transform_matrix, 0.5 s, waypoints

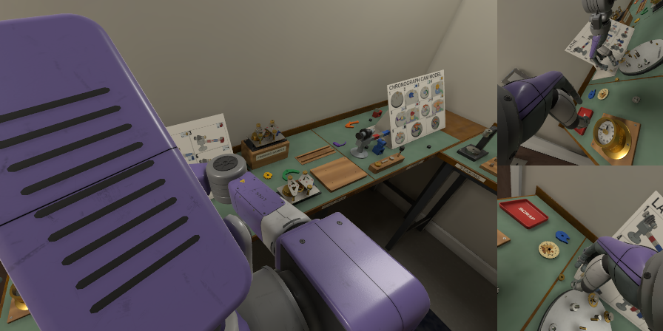R 554 139 86, -1 0 -100, 99 13 -1, 27, tips 15 26 125, 24 68 126, 6 68 126, -10 40 66. L 469 369 163, 37 -6 -93, -70 64 -32, 18, tips 15 -22 124, 15 -68 126, 6 -43 74, -10 -40 66. Base. Camera -12 -24 713, 66 -34 -67, -45 -89 0
right matrix: -0.132 0.991 -0.009 0.554 0.991 0.132 -0.003 0.139 -0.002 -0.010 -1.000 0.086; gripper: 0.027; thumb: 0.015 0.026 0.125; index: 0.024 0.068 0.126; middle: 0.006 0.068 0.126; ring: -0.010 0.040 0.066
left matrix: -0.610 -0.702 0.367 0.469 -0.770 0.635 -0.064 0.369 -0.188 -0.322 -0.928 0.163; gripper: 0.018; thumb: 0.015 -0.022 0.124; index: 0.015 -0.068 0.126; middle: 0.006 -0.043 0.074; ring: -0.010 -0.040 0.066
base: 0.000 0.000 0.000

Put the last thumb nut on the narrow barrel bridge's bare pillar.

right matrix: -0.135 0.991 0.000 0.560 0.991 0.135 -0.001 0.148 -0.001 -0.001 -1.000 0.064; middle: 0.007 0.067 0.125; ring: -0.010 0.041 0.066
left matrix: -0.610 -0.701 0.368 0.470 -0.769 0.635 -0.065 0.368 -0.188 -0.323 -0.928 0.163; gripper: 0.010; thumb: 0.015 -0.031 0.123; index: 0.015 -0.061 0.124; middle: 0.006 -0.043 0.073; ring: -0.010 -0.040 0.065
